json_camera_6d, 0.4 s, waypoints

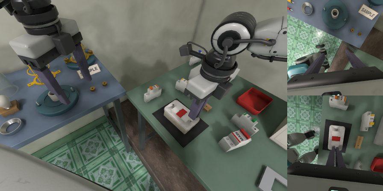R 164 60 440, 0 67 74, 80 -45 40, 5. L -196 -24 396, 1 67 75, 35 -70 62, 90. Base. Head 21 48. Camera 457, 0 -67 -74
{"right": {"position": [0.164, 0.060, 0.440], "rotation": [-0.602, -0.593, 0.535, 0.798, -0.450, 0.400], "gripper": 0.005}, "left": {"position": [-0.196, -0.024, 0.396], "rotation": [-0.936, -0.258, 0.240, 0.352, -0.700, 0.621], "gripper": 0.090}, "base": [0.000, 0.000, 0.000], "head": [0.359, 0.838]}

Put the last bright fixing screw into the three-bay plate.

{"right": {"position": [0.164, 0.067, 0.447], "rotation": [-0.623, -0.581, 0.524, 0.782, -0.466, 0.414], "gripper": 0.000}, "left": {"position": [-0.195, -0.024, 0.396], "rotation": [-0.936, -0.258, 0.240, 0.352, -0.700, 0.621], "gripper": 0.090}, "base": [0.000, 0.000, 0.000], "head": [0.359, 0.838]}
